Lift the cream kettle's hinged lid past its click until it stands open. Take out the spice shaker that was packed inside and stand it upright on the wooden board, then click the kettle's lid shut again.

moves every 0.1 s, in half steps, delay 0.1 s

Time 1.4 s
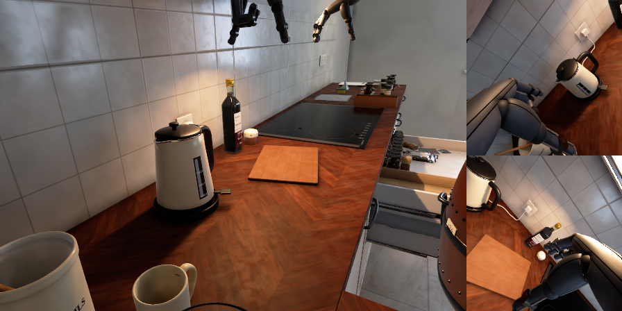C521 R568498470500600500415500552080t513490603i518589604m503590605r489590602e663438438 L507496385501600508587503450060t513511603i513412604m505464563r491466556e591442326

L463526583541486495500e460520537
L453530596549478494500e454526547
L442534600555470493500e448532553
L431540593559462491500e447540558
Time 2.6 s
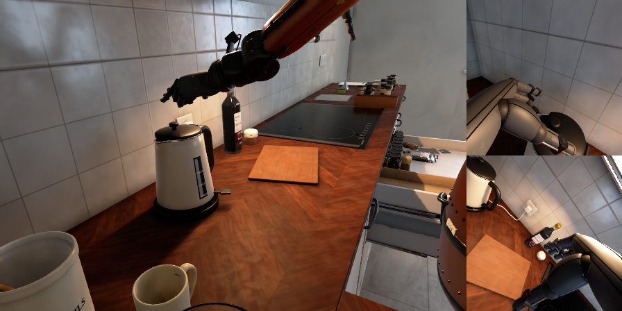C521 R568498470500600500415501552080t513490603i518589604m503590605r489590602e663438438 L467529421457552574587502549060t513511603i513412604m505464563r491466556e564470360

L489530488507478501500
L497512495
L500502497
L501498498500500500500
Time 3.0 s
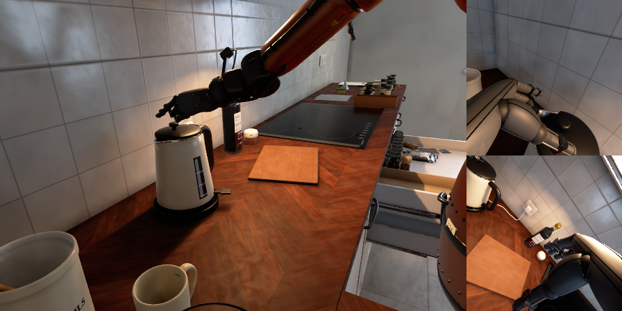C521 R568498470500600500415501552080t513490603i518589604m503590605r489590602e663438438 L465533419450550571582500557060t513511603i513412604m505464563r491466556e564473363

hold
hold
hold
L495508506t500494501i499507501
L491518514t500488501i499512501
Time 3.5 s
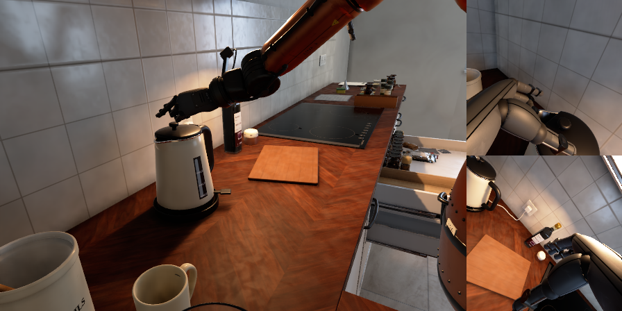C521 R568498470500600500415501552080t513490603i518589604m503590605r489590602e663438438 L465533419450550571582500557057t513509604i513415605m505464563r491466556e563474363

L488528518t500485501i500512500
L485532521t500488500i500507499
L484532523t500488500i500508499
L484530520t500487500i500511500
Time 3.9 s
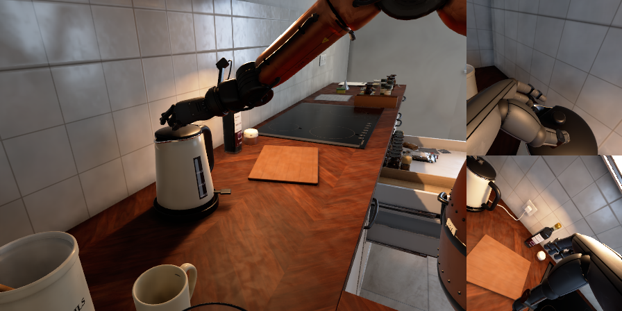C521 R568498470500600500415501552080t513490603i518589604m503590605r489590602e663438438 L461540424450550571582500557034t513492605i513428605m505464563r491466556e561482368

L489522514t500488500i500512500
L494512508t500494500
L497504503t500498499m500500499r500500499
Lt500498500i500504500r501500500
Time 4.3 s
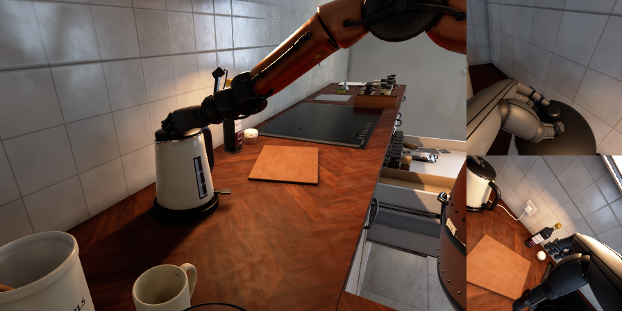C521 R568498470500600500415501552080t513490603i518589604m503590605r489590602e663438438 L460544426450550571582500557018t513482604i513440605m505464562r491466555e560487370

Lt500499500i500502500
Lt500495499i500507498m500500499r500500499
Lt500496500i500505500m500500501r499500500
Lt500496500
Li500502501
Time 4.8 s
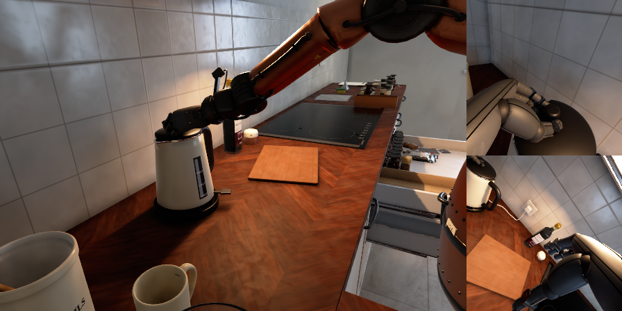C521 R568498470500600500415501552080t513490603i518589604m503590605r489590602e663438438 L460544426450550571582500557011t513478604i513445605m505464562r491466555e560487370

Lt499497500i500505500
Lt499496500i500506500
Lt500496500
Lt500498500i501504499
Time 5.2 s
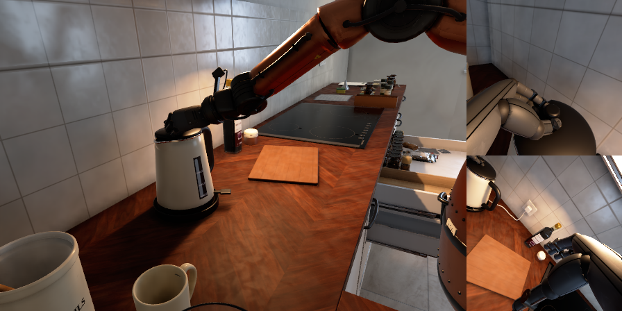C521 R568498470500600500415501552080t513490603i518589604m503590605r489590602e663438438 L460544426450550571582500557007t513476605i513448606m505464563r491466555e560487370

Lt500493498i501508497m500500498r500500499
Lt501489496i502511495m500500497r500500497
Lt501489496i502510496
Lt500489497i502510497m500500497r500500498
Lr500500498
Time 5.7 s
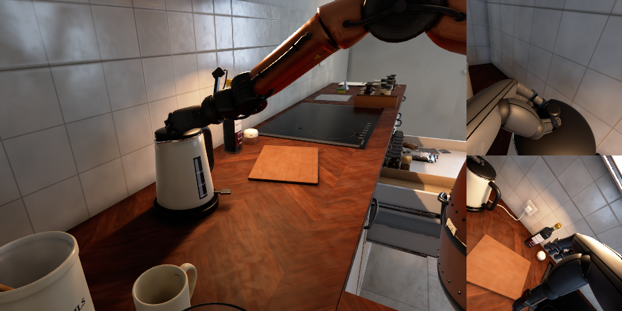C521 R568498470500600500415501552080t513490603i518589604m503590605r489590602e663438438 L460544426450550571582500557004t514474604i514451605m505464560r491466553e560487370

Lm500500497r500500498
Lr500500498
hold
Lm500500497r500499498
hold
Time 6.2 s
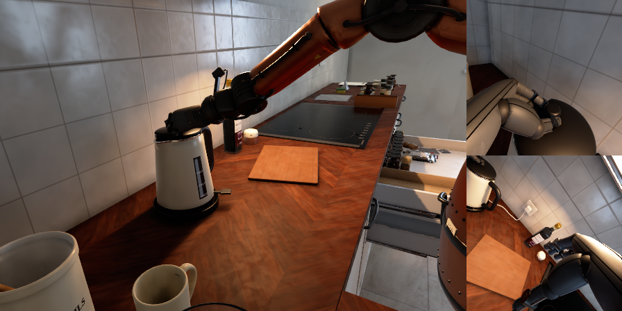C521 R568498470500600500415501552080t513490603i518589604m503590605r489590602e663438438 L460544426450550571582500557004t514474604i514451605m505464556r491466550e560487370

hold
L502496501495500503500t498490497m500499498r500499498
L502490504489500507500
L503484505483500512500
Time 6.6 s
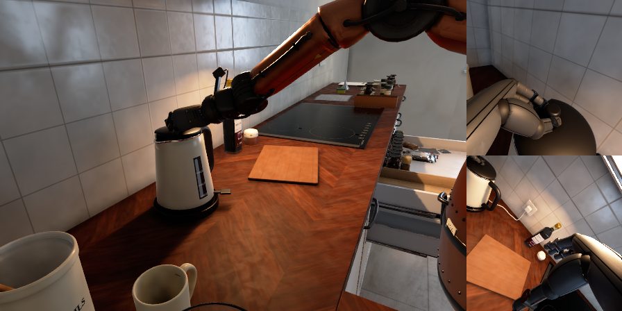C521 R568498470500600500415501552080t513490603i518589604m503590605r489590602e663438438 L460543427449552569582504557005t514474604i514451605m505463553r491464548e561487371

L505480507477500515500
L505480509473500517500
L507478511469500519500
L508478512468500520500
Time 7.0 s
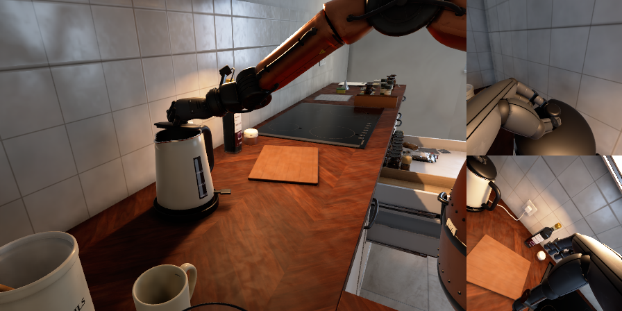C521 R568498470500600500415501552080t513490603i518589604m503590605r489590602e663438438 L461538428442558558580526554005t514474604i514451605m505462553r491464547e565486376

L509480515469500519500
L510480516471500520500
L510482516471500520500
L512484517469500519500
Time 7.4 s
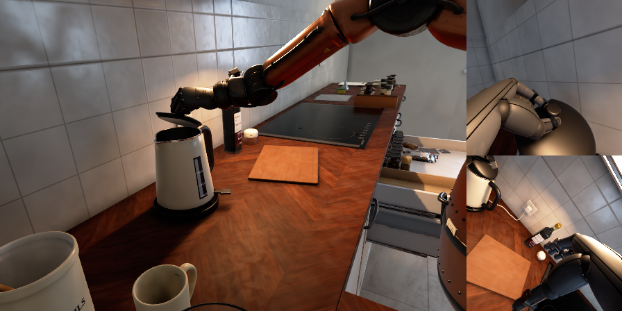C521 R568498470500600500415501552080t513490603i518589604m503590605r489590602e663438438 L463534431434560544574549545005t514474604i514451605m505462553r491464547e568487382

L512484517469500519500
L512486520469500521500
L512488520471500520500
L512490520469500519500
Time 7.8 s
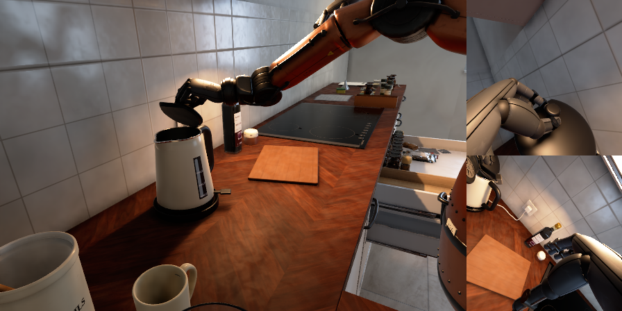C521 R568498470500600500415501552080t513490603i518589604m503590605r489590602e663438438 L465531435425559530566568531005t514474604i514451605m505462553r491464547e572489387

L513490521469500519500
L513492521471500520500
L513494521471500520500
L513496519472502518500
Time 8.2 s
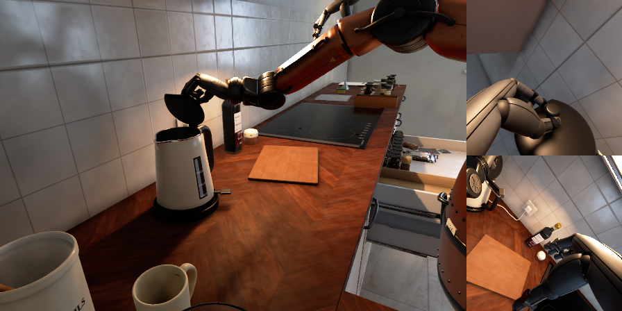C521 R568498470500600500415501552080t513490603i518589604m503590605r489590602e663438438 L468529439417553516555583514005t514474604i514451605m505462553r491464547e575493392

L512498517476502517500
L510500513481500513500
L506500508487500510500
L503500505493500505500
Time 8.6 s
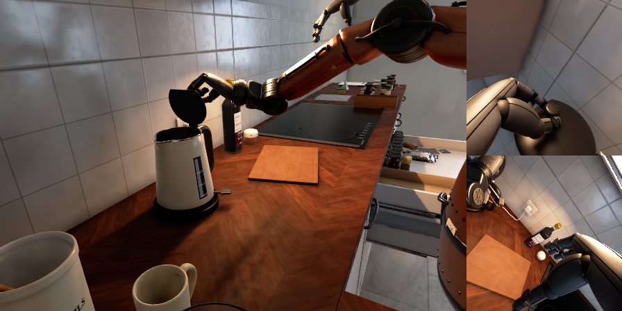C521 R568498470500600500415501552080t513490603i518589604m503590605r489590602e663438438 L469529442412546509546589500005t514474604i514451605m505462553r491464547e576497394

L502500501t497491498i501509497
Lt498493498i501508497
hold
L500500500499500502500
L502500504495500503500t497493498
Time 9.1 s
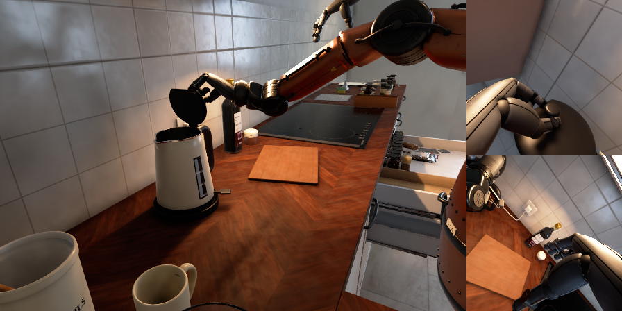C521 R568498470500600500415501552080t513490603i518589604m503590605r489590602e663438438 L470529442411546508546589500005t514474604i513451605m505462553r491464547e576498394

L506500508489500507500
L507502511485500509500
L505502509486500507500t498495499i501506498
L505500504493500505500t499498500i500502500
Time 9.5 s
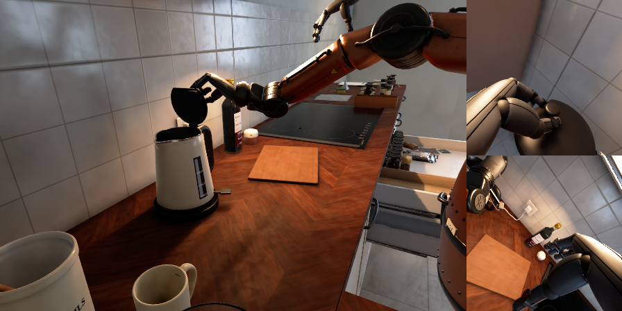C521 R568498470500600500415501552080t513490603i518589604m503590605r489590602e663438438 L471529444409542504542591492005t514474604i513450605m505462553r491464547e577500396

L502500501t500501500i500499500
Lt501504500i500497500
Lt501506500i500495500
Lt500514500i499484499m500499503r500501504
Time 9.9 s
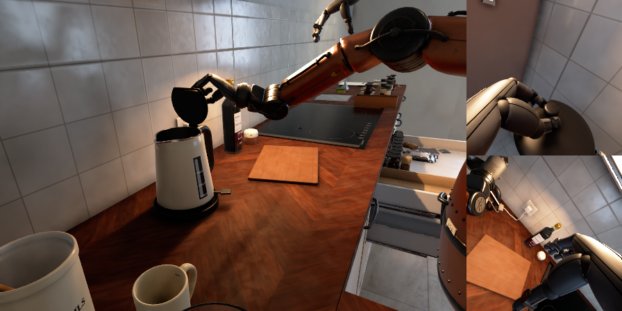C521 R568498470500600500415501552080t513490603i518589604m503590605r489590602e663438438 L471529444409541504540591491008t513476604i513448605m505463553r491464547e577501396

Lt499511500m500501503
Lt499505500i500492500m500502506r500501505
Lm500501506r500501504
Lm500500505r501501504
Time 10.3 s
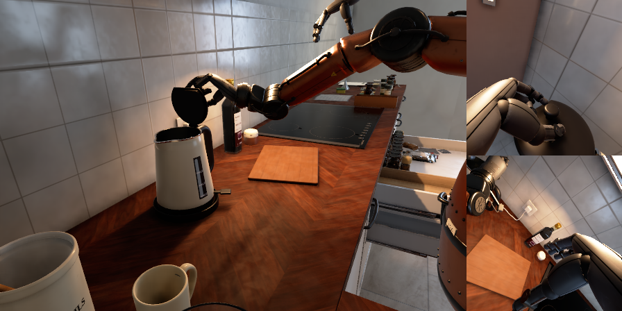C521 R568498470500600500415501552080t513490603i518589604m503590605r489590602e663438438 L471529444409541504540591491025t513486604i513434605m505464558r491466552e577501396

L503498500i500501500m500499503
L512494502
L523488503498500499500t500506500i500494500m500500501
L535480498498504493500t500516500i500484500
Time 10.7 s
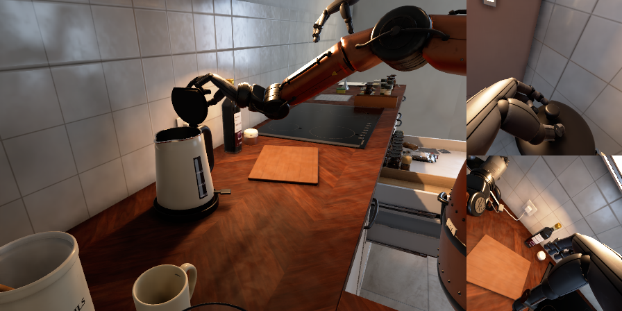C521 R568498470501600500415501552080t513490603i518589604m503590605r489590602e663438438 L472528445409541504540591490024t513486604i513435605m505463562r492466555e579498397

L542476490497506485500
L533478475493508476500
L519482464491512470500
L507486459492512465500
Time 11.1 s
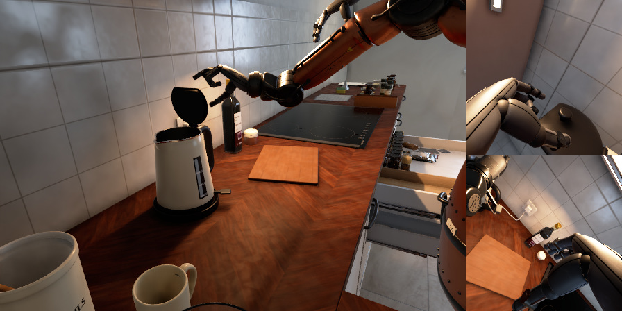C521 R569498470500600500415501552080t513490603i518589604m503590605r489590602e663438438 L480524442415553507551584484047t513501604i513420605m505463562r492466555e584479393

L500488459492512465500
L498492462494512467500
L494496464494512467500
L487500466491514467500
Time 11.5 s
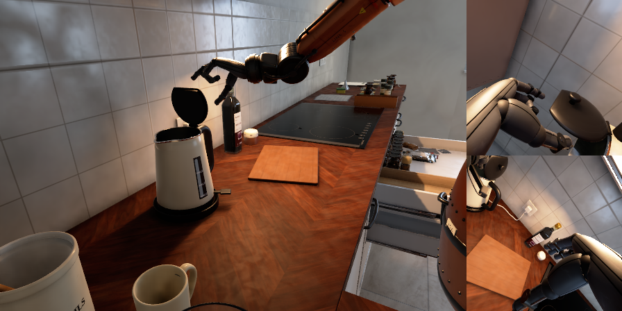C521 R568498470500600500415501552080t513490603i518589604m503590605r489590602e663438438 L481523433433573511569568475048t513502604i513419605m505463562r492466555e583466382

L485506467491514467500
L483516468492512465500
L482524472492512465500
L483534476493512468500
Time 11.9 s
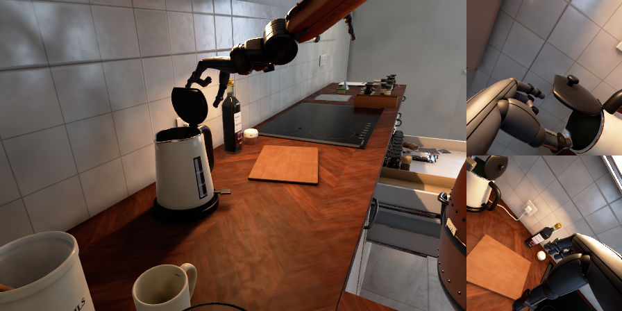C521 R568498470500600500415501552080t513490603i518589604m503590605r489590602e663438438 L478526426455589511581546463048t513502604i513419605m505463562r492466555e579466378

L487544479493512468500
L488552480494512469500
L491554485494510472500
L495538491495506481500
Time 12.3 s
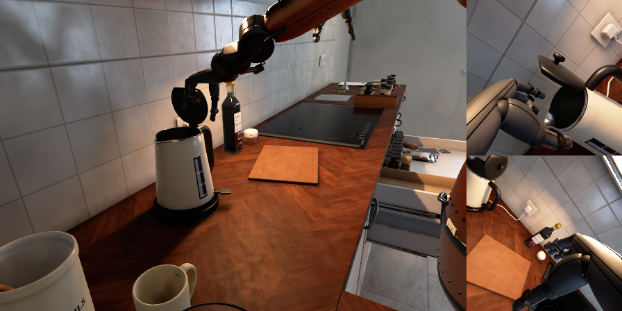C521 R568498470500600500415501552080t513490603i518589604m503590605r489590602e663438438 L475537421478597510585524454048t513502604i513419605m505463562r492466555e573474378

L498520496498504490500
hold
L501502498
hold
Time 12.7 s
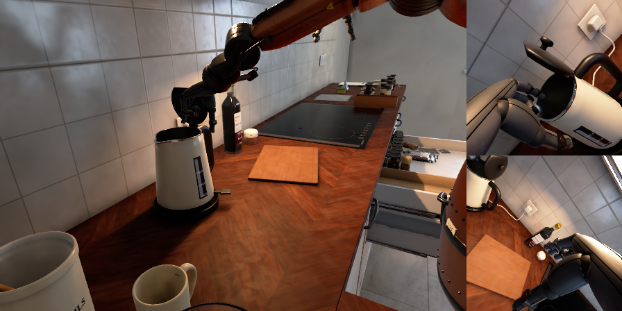C521 R568498470500600500415501552080t513490603i518589604m503590605r489590602e663438438 L475541421485598508585517451048t513502604i513419605m505463562r492466555e571476378

L500500500
hold
Lt500501500i501499500m500500503r500500501
Lt500504500i502496500m499499517r499501511
Lt500506499i504493499m498481535r498491533
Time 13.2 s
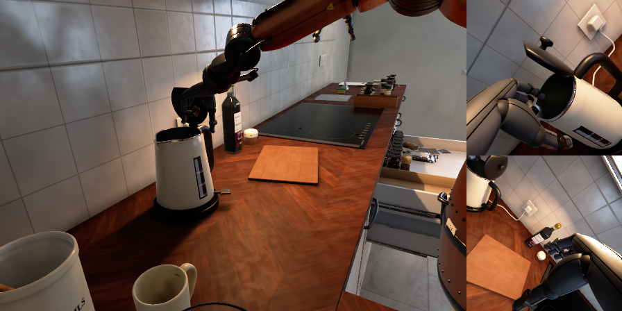C521 R568498470500600500415501552080t513490603i518589604m503590605r489590602e663438438 L475541421485598508586517451049t513503604i513419605m505464565r492467556e571476378

Lt500507499i504494499m499453537r497460545
Li503496499m499455523r498446533
Lm500467506r500460512
Lm500485500r501479499
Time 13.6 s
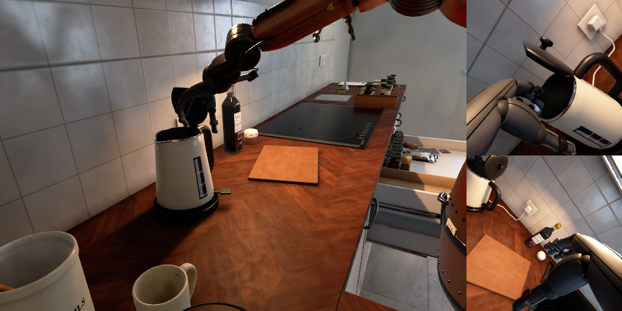C521 R568498470500600500415501552080t513490603i518589604m503590605r489590602e663438438 L475541421485598508586517451081t513510603i518411604m503421606r489424604e571476378

Lr500490498
hold
hold
hold
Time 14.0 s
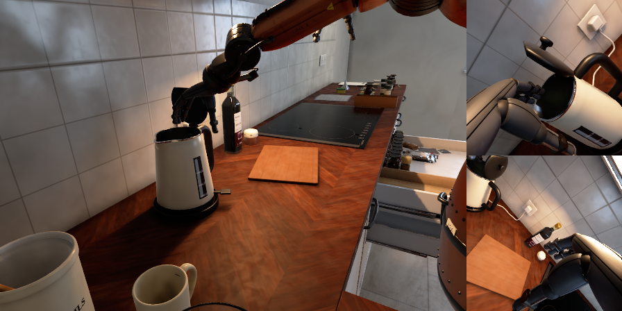C521 R568498470500600500415501552080t513490603i518589604m503590605r489590602e663438438 L475541421485598508586517451081t513510603i518411604m503411605r489410602e571476378

L497510500500502500500t500487501i500513501m500509500r500510500
L496524502t500484501i500516501m500512500r500512500
L493540502500504500500t500486500i500513500m500511499r500511500
L493550502500506500500t500489500i500512500m500512500r500511500
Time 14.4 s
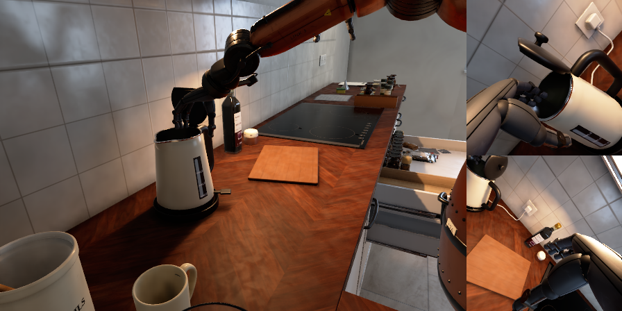C521 R568498470500600500415501552080t513490603i518589604m503590605r489590602e663438438 L474546421485599509585517450059t513496604i518426605m503422605r489421602e568480377

L496550499t500487500i500513500m500512500r500512500
L500548500t500487500i500512500m500512500r500511500
L500544500t500490500i500505500m500512500r500512500
L500542500t500497500i500505500m500505500r500505500
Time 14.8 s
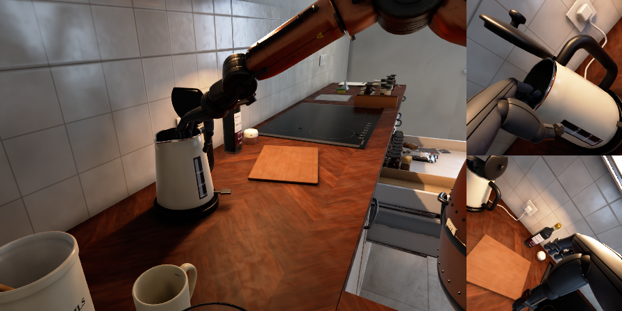C521 R568498470500600500415501552080t513490603i518589604m503590605r489590602e663438438 L473557421485599509584517448031t513482605i518440605m503437605r489436602e565485376

L500530500t500498500i500503500m500505500r500506500
L501516498t500497499m500501499
L503506500t501485496i500508498m500505499
Lt500496499i500503499m500501500
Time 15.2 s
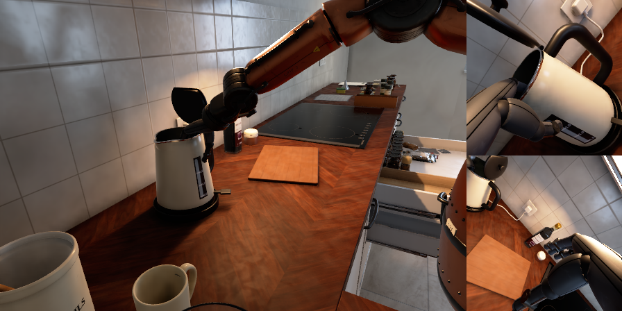C521 R568498470500600500415501552080t513490603i518589604m503590605r489590602e663438438 L473562421485598509584517448021t513476603i518444605m503441605r490441602e563487375

Lt501489497i500507498m500504499r500503499
L500500500t502481493i499512496m500507498r500504499
Lt504470484i499518493m500511496r500506498
Li499515494m500509497
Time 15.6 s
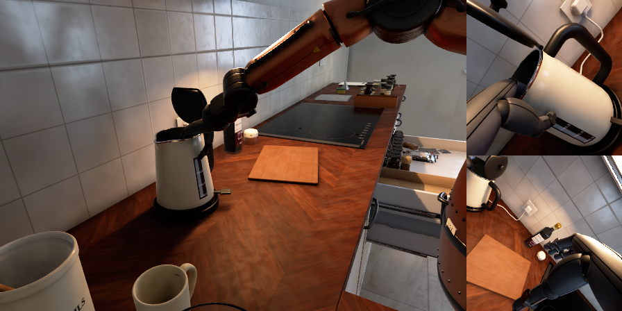C521 R568498470500600500415501552080t513490603i518589604m503590605r489590602e663438438 L474562421485599508584517448000t514464600i517454602m503449602r489444601e563487375

Lt504476486i500515494m500507498
Lt504476486i500516493
L498500499t504474485i503517492m500505499
Lt505473484i502518492m501506499
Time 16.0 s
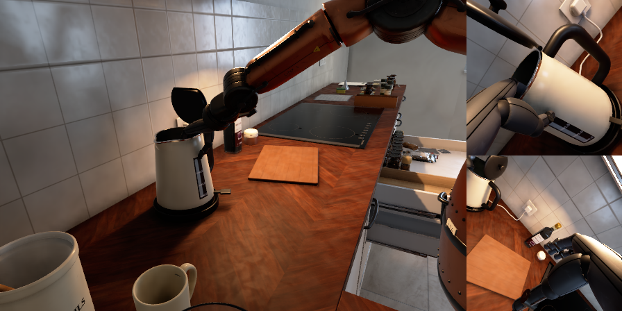C521 R568498470500600500415501552080t513490603i518589604m503590605r489590602e663438438 L474562421485599508584517448000t513463601i517454603m503452602r489445601e563487375

Lt505472483i499519491m501507498
hold
Li500519490
Lr500503500
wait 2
L498490499504502501500
L498478499509506502500
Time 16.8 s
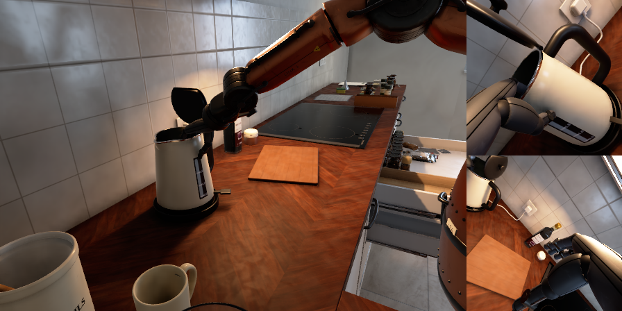C521 R568498470500600500415501552080t513490603i518589604m503590605r489590602e663438438 L474562421486599509583517448000t514463601i517454604m504453603r489445601e563487374

L498460499513508503500
L505446494515510504500e494460451
L525448485513510506500t504470480i499519489e495444431
L550458474512506505500e491438404
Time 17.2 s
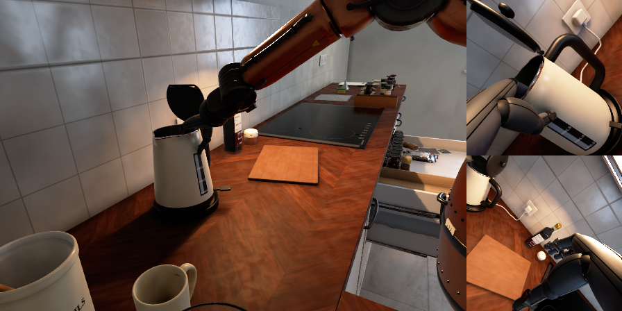C521 R568498470501600500415501552080t513490603i518589604m503590605r489590602e663438438 L474555420486598517580521443000t514464602i517454604m504455603r489447601e561479364

L566472461
L574482457e487466368
L579486454503502503500
L582484454
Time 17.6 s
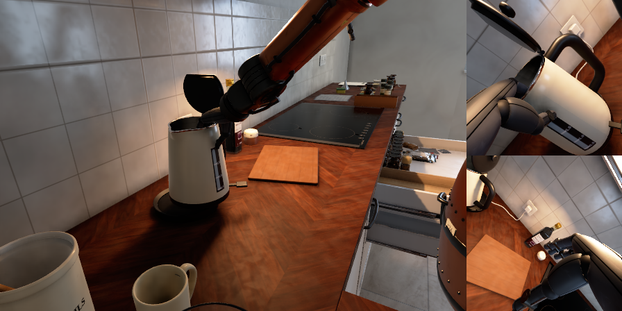C521 R568498470501600500415501552080t513490603i518589604m503590605r489590602e663439438 L489553411486597519579523443000t514465602i517455604m504455603r489447601e560470339

L586484455
L586488455
L571500460
L555514468
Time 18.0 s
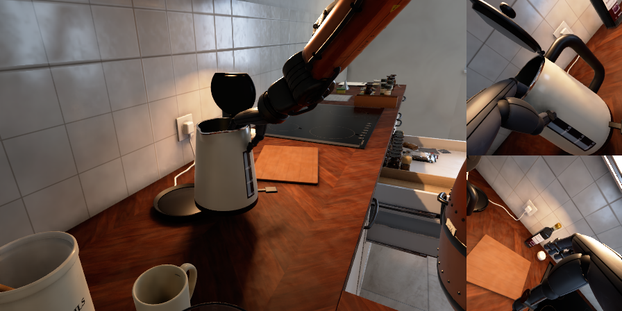C521 R568498470501600500415501552080t513490603i518589604m503590605r489590602e663439438 L507552400485597519578523442000t514465602i517455604m504455603r489447601e564465322

L532528483
L514536496
L504528501r500500501e477542484
L502514501505500504500e484530485
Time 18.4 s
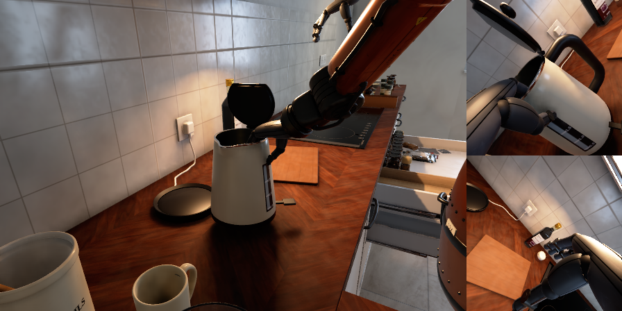C521 R568498470501600500415501552080t513490603i518589604m503590605r489590602e663439438 L513559397486597519578523442000t514465602i517455604m504455603r489447601e561471318

Le493516489
Li499520489r500502500
L503492500506500502500
hold
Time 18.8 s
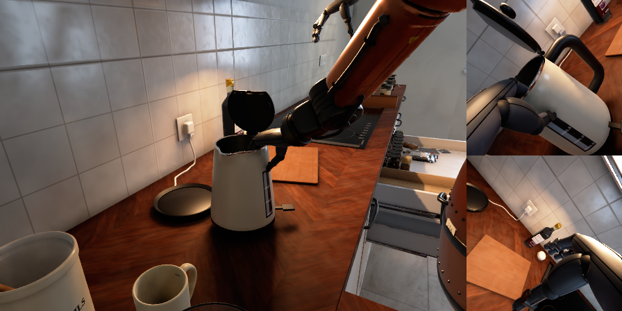C521 R568498470501600500415501552080t513490603i518589604m503590605r489590602e663438438 L513561397485597519578524443000t514465602i517455604m504455603r489447602e560473318

L501494498505500504500
hold
hold
hold
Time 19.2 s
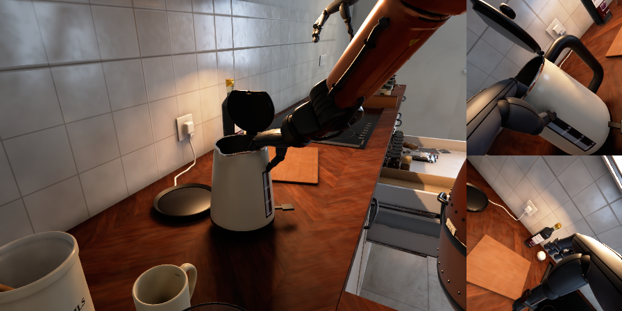C521 R568498470501600500415501552080t513490603i518589604m503590605r489590602e663438438 L513561397485597520578524443000t514464602i517455604m504455603r489448602e560473317

hold
hold
L503490500
hold
hold
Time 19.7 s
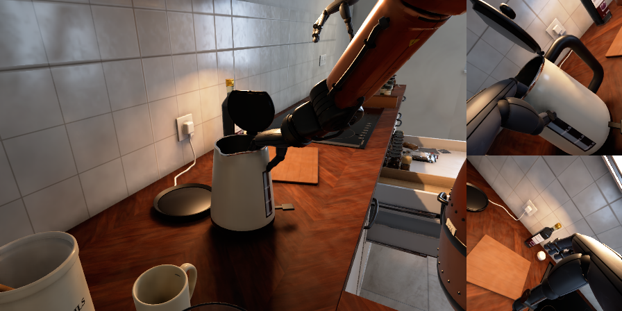C521 R568498470501600500415501552080t513490603i518589604m503590605r489590602e663438438 L513561397485597520578524443000t514464602i517455604m504455603r489448602e560473317

hold
hold
L503496500
L503500500504500501500
L503500500
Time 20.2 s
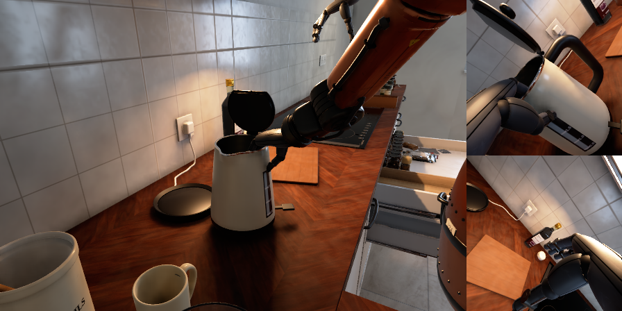C521 R568498470501600500415501552080t513490603i518589604m503590605r489590602e663438438 L513562397485597520578524443000t514465602i517455604m504455603r489448602e560474317

L501500498
L501502498
L500502500
L500502500
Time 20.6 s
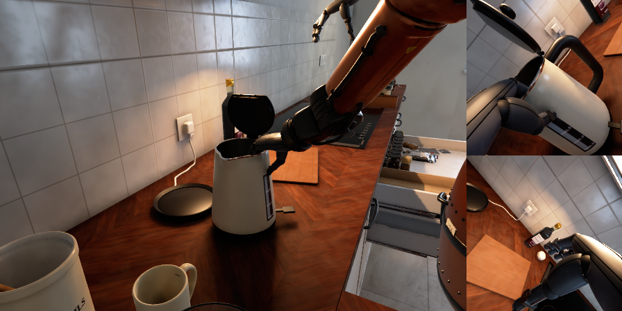C521 R568498470501600500415501552080t513490603i518589604m503590605r489590602e663438438 L513564397486597520579524443000t514465602i517455604m504455603r489448602e559475317

L503502500
L503502500
L503502500
L501504498t504469479i499521488m500503498
